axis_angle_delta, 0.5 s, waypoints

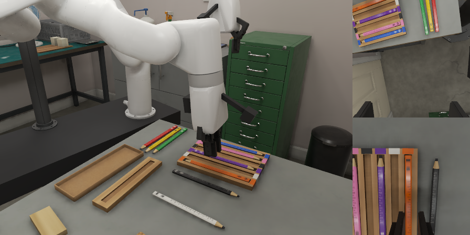R 576 150 86, 14 4 -99, 25 -97 0, 17. L 400 405 246, 13 -14 -98, -99 -1 -13, 89. Camera 929 -317 432, -64 63 -43, 70 71 0

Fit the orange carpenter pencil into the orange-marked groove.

right position: -4.9 -4.8 5.7; rotation: -0.88 0.44 0.16 0.2
left position: 0.0 0.0 0.0; rotation: 0.61 -0.70 0.38 0.1
